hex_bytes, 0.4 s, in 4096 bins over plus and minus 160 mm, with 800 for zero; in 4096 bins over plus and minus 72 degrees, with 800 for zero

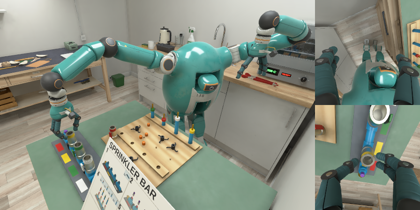R -376 495 557, 0 100 0, -53 0 -85, 38, tips 0 -29 145, 12 27 147, -12 27 147. L 460 304 775, 0 100 0, -94 0 -34, 126, tips 0 75 145, 12 -74 147, -12 -74 147. Base. Camera 635, 1 53 84, 100 -2 0

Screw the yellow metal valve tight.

8008008007FC80028CB25800800800800800800800800800800800800800800800000800800800800800800800800800800800800
